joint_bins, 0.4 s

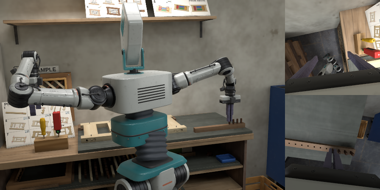R joints 59 128 -99 76 -61 63 -35, 20 -743 81, 0 0 -100, -43 -90 0, 7. L joints 150 81 -119 110 -70 115 -87, 330 419 306, 0 0 -100, 88 -47 0, 128. Torso joints 332. Base. Camera -1072 835 620, 78 -60 -19, -62 -79 -4

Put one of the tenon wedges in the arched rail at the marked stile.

123 133 138 129 129 135 128 0 128 128 128 128 128 128 128 255 128 128 128 128
